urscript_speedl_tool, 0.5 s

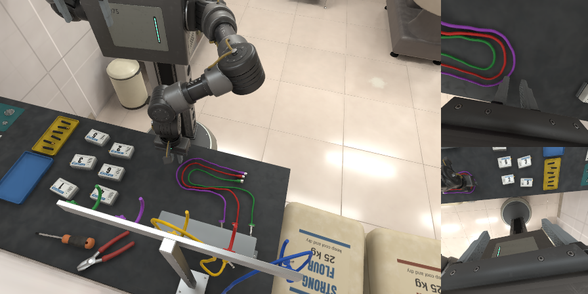R -360 413 696, 0 100 0, -99 0 14, 110. L -149 825 494, 0 100 0, -97 0 25, 23. Base. Camera 879, 1 83 55, 100 -2 0

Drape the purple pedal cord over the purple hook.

speedl(in_tool([0.000, 0.000, 0.000, 0.00, 0.00, 0.00]), a=5) # right
rq_move(0) # right
speedl(in_tool([0.023, -0.002, 0.031, 0.00, 0.00, 0.00]), a=5) # left
rq_move(202) # left
set_base([0.000, 0.000, 0.000])
